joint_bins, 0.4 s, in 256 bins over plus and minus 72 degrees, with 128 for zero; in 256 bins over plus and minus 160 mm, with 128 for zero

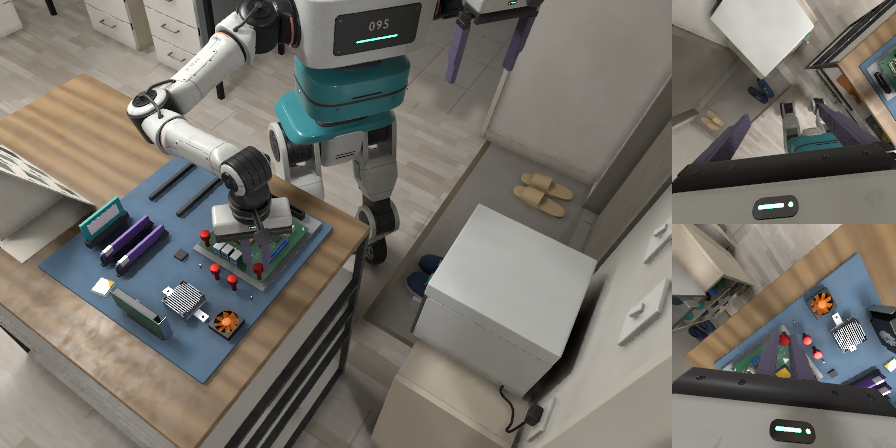R joints 71 58 -57 87 -101 106 35, 496 -391 94, 1 0 -100, -18 -98 0, 18. L joints 129 36 -86 103 128 -107 74, 346 136 327, 0 0 -100, 0 -100 0, 128. Torso joints 356. Base. Camera 1029 -497 903, -56 28 -78, 38 92 6

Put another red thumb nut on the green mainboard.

128 131 127 141 133 129 67 0 128 128 128 128 128 128 128 255 128 128 128 128
